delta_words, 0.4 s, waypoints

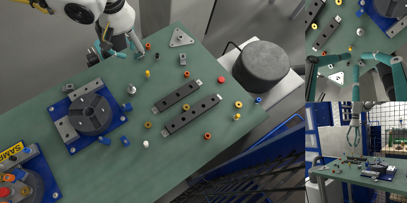R -69 534 394, 9 99 11, -74 0 67, 26, tips 0 -20 200, 17 10 200, -17 10 200. Base. Camera 742, -1 91 41, 100 1 0

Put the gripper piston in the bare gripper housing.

R left 12 near 25 tipnear 6 cw 1 tipleft 5 close 1t500500500i499500500m501500500
